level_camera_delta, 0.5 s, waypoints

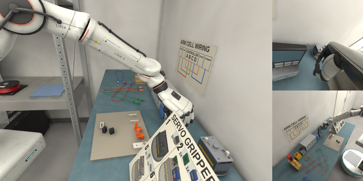R 207 408 490, 10 99 4, 84 -6 -53, 0, tips 24 54 155, 26 76 157, 9 62 96, -14 59 85, -30 57 77. Base. Camera 518, 2 44 90, 100 -4 0

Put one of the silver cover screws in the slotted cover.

R604489459501473499500t501504498i501496498m500500499r499500499l501500499 B500500500
